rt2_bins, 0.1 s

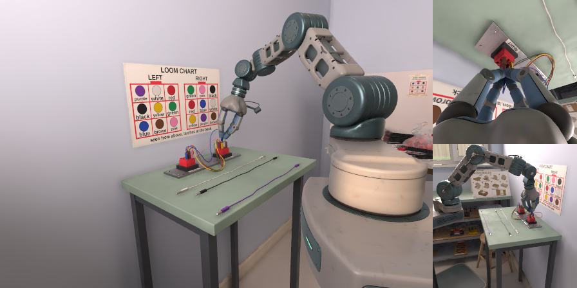R 417 -485 955, 34 11 -93, 45 85 26, 0, tips 0 -8 160, 10 0 160, 0 11 160, -10 0 160. Base. Camera 239 434 1120, 22 -95 -22, -98 -22 -4

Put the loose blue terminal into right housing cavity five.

0 128 126 129 128 128 128 255 128 128 128 128 128 128 128 128 128 128 128 128 128 128 128
